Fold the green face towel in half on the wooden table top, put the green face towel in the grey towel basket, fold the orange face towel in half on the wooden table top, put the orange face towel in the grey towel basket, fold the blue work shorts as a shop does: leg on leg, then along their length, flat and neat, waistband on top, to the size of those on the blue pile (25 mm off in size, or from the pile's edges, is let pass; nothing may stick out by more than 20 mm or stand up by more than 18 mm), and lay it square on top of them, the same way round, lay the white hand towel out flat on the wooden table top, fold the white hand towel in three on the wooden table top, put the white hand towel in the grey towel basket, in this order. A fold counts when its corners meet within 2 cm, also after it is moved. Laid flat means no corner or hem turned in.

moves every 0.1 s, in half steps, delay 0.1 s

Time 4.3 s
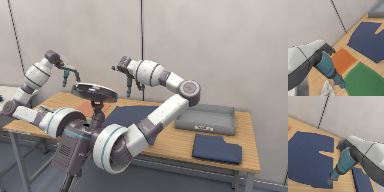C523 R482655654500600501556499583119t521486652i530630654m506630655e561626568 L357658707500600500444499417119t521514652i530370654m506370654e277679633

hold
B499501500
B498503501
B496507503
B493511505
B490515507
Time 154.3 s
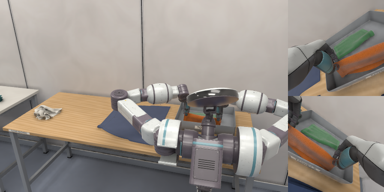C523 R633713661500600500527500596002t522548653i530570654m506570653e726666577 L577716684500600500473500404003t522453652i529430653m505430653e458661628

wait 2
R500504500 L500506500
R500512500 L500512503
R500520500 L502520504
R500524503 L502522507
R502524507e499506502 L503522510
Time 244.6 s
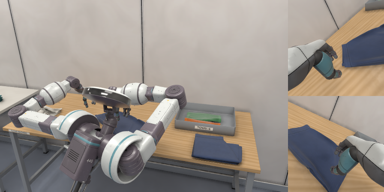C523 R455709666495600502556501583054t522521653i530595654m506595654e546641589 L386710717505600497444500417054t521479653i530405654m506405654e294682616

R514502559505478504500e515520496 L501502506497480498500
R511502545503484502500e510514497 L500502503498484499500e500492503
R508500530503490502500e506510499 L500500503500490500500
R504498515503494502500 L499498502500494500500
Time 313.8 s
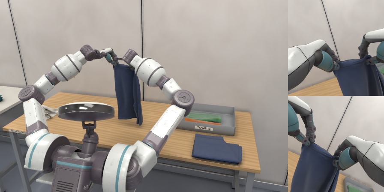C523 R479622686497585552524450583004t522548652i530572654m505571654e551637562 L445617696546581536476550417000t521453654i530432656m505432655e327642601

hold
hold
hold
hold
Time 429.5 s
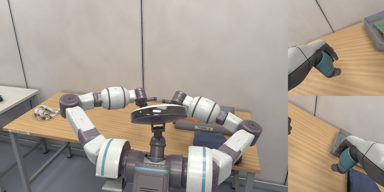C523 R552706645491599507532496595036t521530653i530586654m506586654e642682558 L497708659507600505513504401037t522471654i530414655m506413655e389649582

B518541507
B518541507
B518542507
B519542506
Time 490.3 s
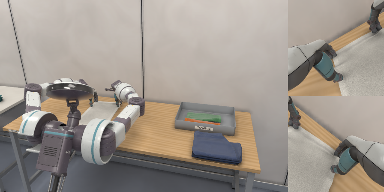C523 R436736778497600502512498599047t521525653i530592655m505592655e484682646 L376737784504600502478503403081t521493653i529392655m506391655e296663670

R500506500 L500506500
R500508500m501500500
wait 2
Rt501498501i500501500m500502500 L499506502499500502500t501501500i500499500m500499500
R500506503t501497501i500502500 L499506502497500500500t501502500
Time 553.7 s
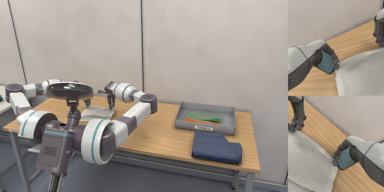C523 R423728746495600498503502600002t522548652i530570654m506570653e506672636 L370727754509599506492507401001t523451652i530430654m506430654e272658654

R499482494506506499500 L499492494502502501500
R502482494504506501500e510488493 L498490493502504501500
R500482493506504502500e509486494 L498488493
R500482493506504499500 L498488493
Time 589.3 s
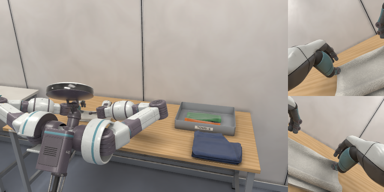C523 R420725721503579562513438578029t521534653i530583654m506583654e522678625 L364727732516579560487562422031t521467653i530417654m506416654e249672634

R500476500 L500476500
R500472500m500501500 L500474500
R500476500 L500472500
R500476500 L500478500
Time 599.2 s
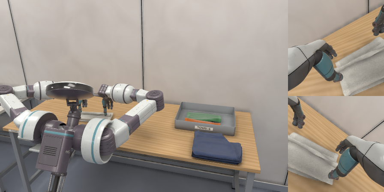C523 R420723719497600503516498599094t521501653i530616654m506615654e516663628 L365725731506600501484502401077t522491653i530393655m505394654e259656643

R500500503
R501500506 L500500503 B498500500
R501500508 L501500508 B496500500
R503500510 L503500512 B494500500
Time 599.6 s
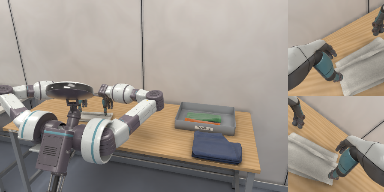C523 R420723719497600503516498599094t521501653i530616654m506615654e516663628 L365725731506600501484502401077t522491653i530393655m505394654e260656643

R505498514 L505498514 B493500500
R507500518 L505500516 B491500500
R507500520 L507500520 B489500501
R506500522e495494504 L508500523 B487500501
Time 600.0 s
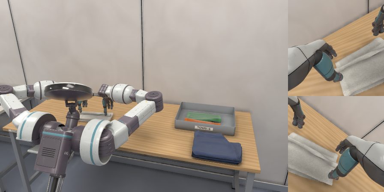C523 R420723719497600502516498599094t521501653i530616654m506615654e514664626 L365725731506600501484502401077t522491653i530393655m505394654e261655642

R507498525 L510498524 B486500501
R507498528 L507500528 B486500500
R510500530 L510498530 B485500500
R510502530 L509502531 B484500500
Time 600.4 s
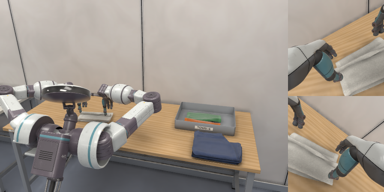C523 R420722719497600502515498599094t521501653i530616654m506615654e511663622 L364724731506600501485502401077t522491653i530393655m505394654e262655639

R510502530 L510500530 B483500501
R509498531 L509498531 B483500501
R509500531 L511498533 B483500501
R511500533e491498506 L511500533 B483500500
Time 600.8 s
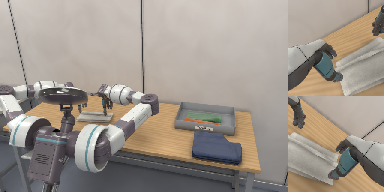C523 R420723719497600502515498599094t521501653i530616654m506615654e507665617 L364724731506600501485502401077t522491653i530393655m505394654e265653636

R509500531 L509502531 B484500500
R509498529 L510500527 B485500500
R508500526 L508500526 B486500501
R508502526 L508502526 B487500501
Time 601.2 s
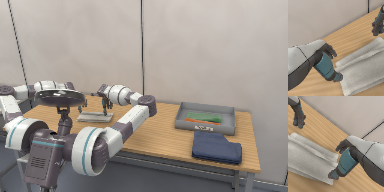C523 R420723719497600502515498599094t521501653i530615654m506615654e503665612 L364724730506600501485502401077t522491653i530393655m505394654e267653633

R507500525 L508502523 B488500501
R505500521 L505500521500500500500 B489500500
R505500516 L505500516 B491500500
R506500512 L505498514 B493500500
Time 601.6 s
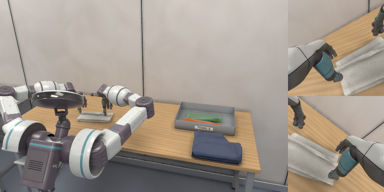C523 R419723719497600502515498599094t521501653i530615654m506615654e499666609 L364725730506600501485501401077t522491653i530393655m505394654e269653630

R505502511500502500500 L505500511 B495500500
B497500500
hold
R502500501 L499500502
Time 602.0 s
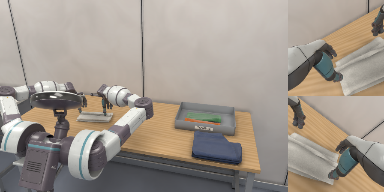C523 R419723719497600502516498599094t521501653i530615654m506615654e498666607 L364725730505600501485502401077t522491653i530393655m505394654e270652629

hold
hold
hold
Rt500502500i500498500m500498500 L500502500t500497500i500502500m500502500
R500502500500498500500m500499500 L501504498t500496500m500501500
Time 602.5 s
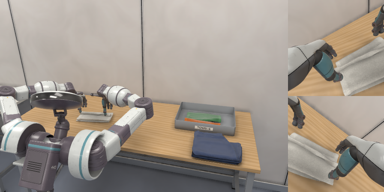C523 R420723719497600502516498599094t521501653i530615654m506615654e498666607 L364725730505600501485502401077t522491653i530393655m505394654e270652629

R499506502t500507501i500495501m500498500 L500506497501498498500t500492500i500505500m500503500
R500508503500498503500t500502500i500497500m500497500 L500506497t500497500i500503500
R500508503500498503500t500505500i500494500m500494500 L500508497500498497500t500496500i500505500m500505500
R502506501500496503500t500506499i500493499m500491500 L502510497t500496500i500505500m500506500
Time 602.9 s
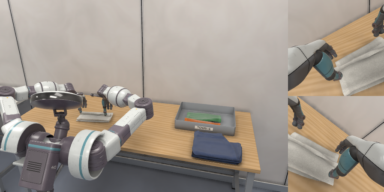C523 R419724719496600502515498599087t521505654i530611655m506613654e498667607 L364725730506600502486502401068t522485653i530398655m506396654e270653629

R500506500t500509500i500490500m500490500 L502510497498498499500i500505500
R500508500t500510500i500489500m500489500 L500508497t499496500i500505500m500505500
R500510500t500511500i500494500m500490500 L500508497t499497500i500505500m500505500
R500510500t500509500i500495500m500495500 L498510499t500497500i500505500m500505500
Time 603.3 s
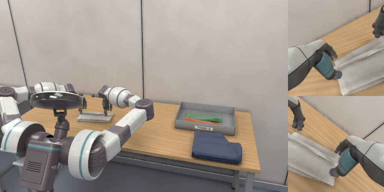C523 R420725719495600503513498599068t521513653i530601655m506602654e499669607 L364727729507600501487502401059t522482653i530403655m506402654e270653629

R500508500t500502500i500495500m500495500 L500510500t500496500i500504500m500505500
R500508500t500502500m500495500 L500508500t500496500i500504500m500505500
R500510500t500503500i500495500 L501508498t500496500
R500512500i500496500m500496500 L500510497t500496500i500503500m500503500
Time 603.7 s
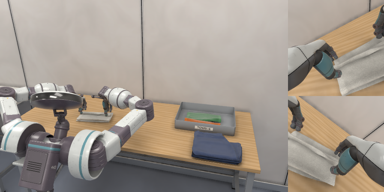C523 R420727719495600503513498599054t521520653i530594654m506594654e499670607 L364729729507600501487502401049t521478653i530408655m506408654e270654629

R500512500t500504500 L500510497t500496500
R500510500 L500510500t500498500i500502500
R500510500t500507499i500496500m500497500 L500508500t500501500m500501500
R500510500t500502500i500498500m500498500 L500508500t500497500i500502500m500502500
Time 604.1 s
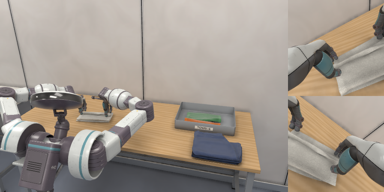C523 R420729719495600502513498599046t521524653i530591654m506590654e499671607 L364731729507600501487502401042t522473653i530411655m506411654e270655629

R500510500i500499500m500499500 L500508500m500501500
R500508500t500504500i500497500m500498500 L500508500t500493499i500504499m500502499
R500508500t500499500i500501500m499500500 L500506500t500499500i500501500m500501500
R500506500t500504500i500497500m500498500 Lt500499500i500501500
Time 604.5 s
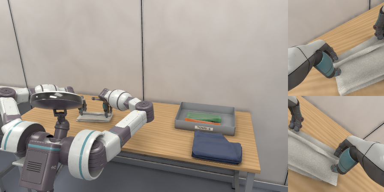C523 R420731719495600502513498599041t521527653i530588654m506588654e499672607 L364733729507600501487502401037t522471653i530414654m506413654e270655629

Rt500499500i500501500m500500501 Lt500495499i500503500m500502500
Rm501500500 L500500500t500500501i500500501m500500501
Rt500499500i500501500m500501500 Lt500501500i500499500
Lm500499500
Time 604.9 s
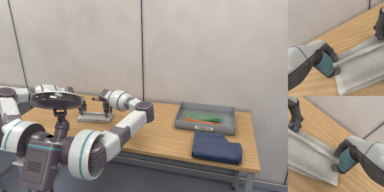C523 R420732719495600503513498599038t521529653i530587654m506587655e499673607 L364733729507600501487502401031t522467652i530416654m506414654e270655629

Rt500501500i500499500m500498500 Lt500499500i500501500m500502500
Rt500502500m500499500 Lt500499500
Rt500507499i500496499m500498499 Lm500502500
Rt500502500i500498500m500499500
Rt500503500i500498500m500498500 L498500499t500499500i500502500m500502500
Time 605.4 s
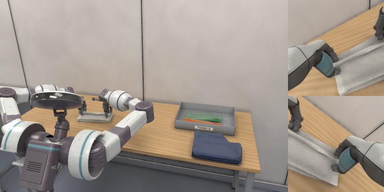C523 R420732719495600503513498599036t522531653i530586654m506586654e499673607 L364733729507600501487502401032t522469653i530416655m506415655e270655629

R501500498t500499501i500501501m500500501 Lm500501500
Rt500499500 Lt500495499i500505499m500502499
Rt500505499i500497499m500498499 Lt500498500i500501500m500501500
Rt500502500i500498500m500498500 Lt500498500i500503500m500502500
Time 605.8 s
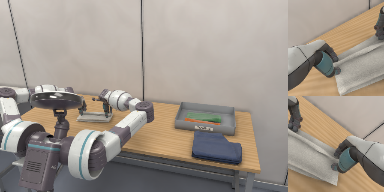C523 R420732719495600503513498599033t521532653i530586655m506586655e499673607 L364733729507600501487502401029t522467653i530418655m506417655e270655629

Rt500499500m500499500 Lt500501500i500500501m500501500
R500500497t500502500i500498500m500499500 L498500499t500501500i500501500
Rt500500501i500499500m500499500e501492498 Lt500495499i500504499m500502499
Rt500501500i500499500 Lt500500501i500500499m500501500
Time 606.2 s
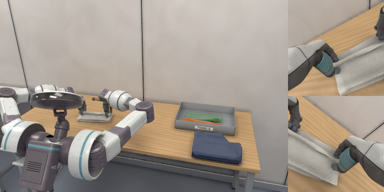C523 R420732719495600503513498599030t521533653i530583655m506584655e499673607 L364733729507600501487502401026t522466653i530420655m506418654e269655629

Rt500506498i500495499m500497499 Lt500501500i500501500m500500501
R500502500t500501500i501500500m499500500 Lt500497500i500503500m500501500
Rt500504500i500498500m500499500 Lt500499500i500500501m500501500
Rt500497501i500501501 Li501500500
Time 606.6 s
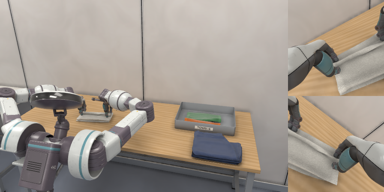C523 R420732719495600503513498599024t522537652i530580654m506582654e499672607 L364733728507600501487502401025t522465653i530421654m506419655e269655629

R501500498t500499500 Lt500495499i500503499m500503499
Rt500505499i500496499m500497500 Lt501489498i500507498m500505499
Rt501511497i500493498m500496499 Lt501488497i499508498
Rt501513497i500492498m500496499 Lt500492498
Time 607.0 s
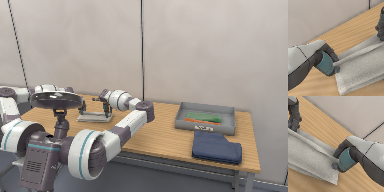C523 R420732718495600503513498599024t522537653i530580655m506581654e500672606 L364733729507600501487502401015t522459652i530425654m506422654e269655629

Rt500498501i500499501m500498500 Lt500495499i500504499m500503500
Rt499494502i500503501m500501501 L498500499
Rt500499501i500499500m500499500 Lt500497499
Rt501509498i500494498m500496499 Lt500499500i500502500
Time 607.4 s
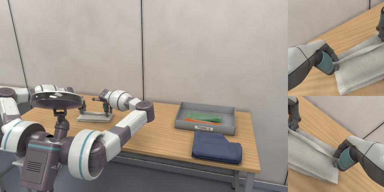C523 R420732718495600503513498599014t522542652i530576654m506578654e500672606 L364733728507600501487502401005t522453651i530429653m506426653e269655629

Rt501511497i500493498 Lt500498500i500503500m500501500
R501500498t501509497i500494498m500496499 Lt500496499i500504499m500502499
Rt500507498m500497499 L498500499t500493498i500506498m500503499
R501500498 Lt500492497i500507498m500503499
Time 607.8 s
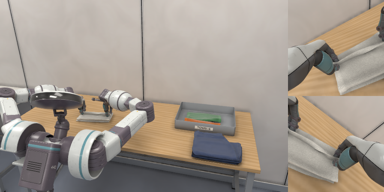C523 R420732718495600503513498599005t522548651i530572653m506575653e500672606 L364733728507600501487502401005t523454652i530429654m506427653e269655629

R500500497
Ri500495499m500497500 Lt500492498m500502500
R501500498 L498500499
Rt500507498 Lt500491498m500502500
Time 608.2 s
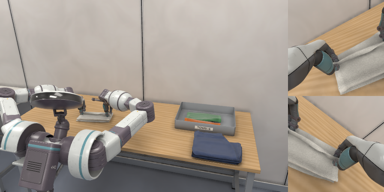C523 R420732718495600503513498599004t522549651i530572653m506574653e500672606 L363733728507600501487502401004t523454652i530431654m506429653e269655629

R501500498i500494499m500497499 Lt500491497i499507498m500503499
Rt500508498 Lt500490497
Li500508498m500503499
Rt500509497i499493498m500497499
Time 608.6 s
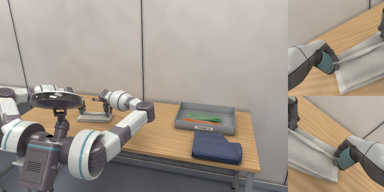C523 R420732718495600503513498599004t523548652i530571654m506573654e500672606 L363733728507600501487502401003t522454652i530431654m506430653e269655629

Rt500510497m500496499 Li500508497m501503499
Lt500489497
Li499508497
Ri500492498 Lm500503499
hold
Li500509497m500504499
Rt501511497i500492497m500496499
R500494497 L500492497503500500500
R499488494503500500500 L498482493t500489496
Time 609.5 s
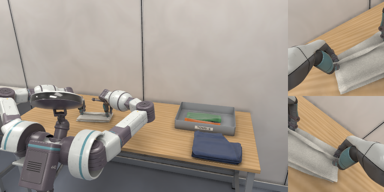C523 R420732718495600503513498599003t522548652i529571654m505571654e500672606 L363733728507600501487502401002t523453652i530430654m506430654e269655629

R499478492506500499500t500512496m501496498 L497472488506500499500i500510497
R499472487506500499500i500491497m501495498 L497466483506500499500e481498486
R499472484506500499500 L497464480506500499500
R497474483507500500500 L497466478506500499500t500488496
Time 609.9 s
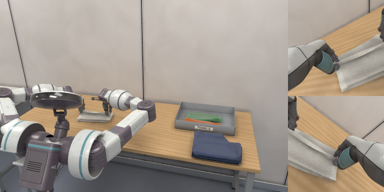C523 R420727716496600506513495599003t523548652i530571654m506571654e502670605 L363727726508600505487506401002t523454652i530431655m506431654e266654626

R495476479508500499500 L496470475508500499500m500504498
R498474476508500499500 L496470472510500500500
R497476473508500499500e522486484 L496472468510500500500
R498480472511500498500e522486484 L495474466510500497500
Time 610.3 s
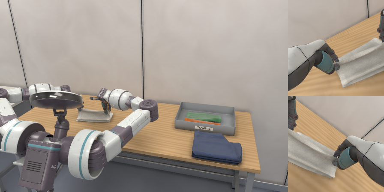C523 R419722712496599512513488598003t523548652i530571655m506571654e505668602 L362721720508599511487512402002t523454652i530431655m506431654e261653622

R495484469511500498500e522492484 L494480464510500497500
R495488469511500498500e518494486 L494484464511500498500
R495490466511500498500 L494488461511500498500
R496492465511500498500 L493492458511500498500
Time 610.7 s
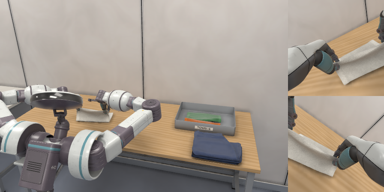C523 R419719706498598521513480597003t523548652i530571655m506571654e510666599 L361716713510598519487520403002t523454652i530431655m506431654e255654617

R496496465511500498500 L495496456511500498500
R496498465511500498500 L495498456513500499500
R496502465511500498500 L493502458513500499500
R496504465511500498500e518502486 L493506458513500499500
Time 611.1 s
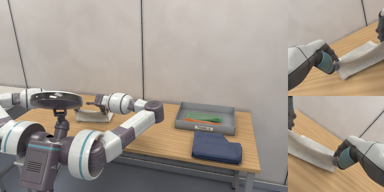C523 R418718698498596529513471595003t523548652i530571655m506571654e514667596 L360715705511595528488529405002t523453652i530431655m506431654e249656612

R495510466514500498500 L495512459511500498500
R495512466514500498500 L492516460511500498500
R496518468514500498500 L493518462514500498500
R498516469512500497500 L494520464514500498500
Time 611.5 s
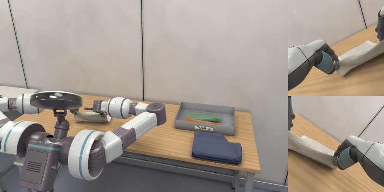C523 R417720692500592539512462592003t523549652i530571655m506571655e517669593 L359718696512592537488538408002t523453652i530431655m506431654e244660607

R497520470511500498500 L496524465513500499500
R496524475511500498500e505518496 L495528469511500498500
R497530478511500498500e505520496 L496532472511500498500
R498530479511500498500e505522496 L496538475508500499500
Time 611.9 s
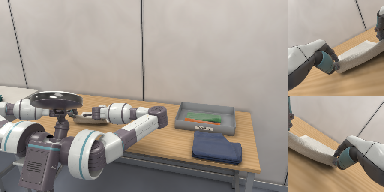C523 R416724686501588547511453588003t523549652i530571655m506571655e519674592 L358722690513588545489547412002t523453652i530430655m506431654e241665603

R499530482508500499500 L497538480510500500500
R498532486508500499500 L497538483510500500500
R499526492508500499500 L498536489508500499500
R499524492508500499500 L499532492507500498500
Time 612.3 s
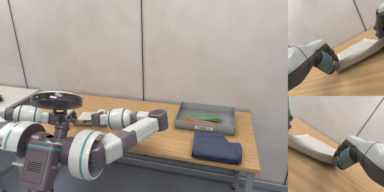C523 R416730683501585553511447584002t523549652i530572655m506572655e520679591 L358730686513585551489553416002t523453652i530430655m506431654e239670602

R501518496 L499526494506500499500
R500514497503500500500 L500518497
L501510498503500500500
hold
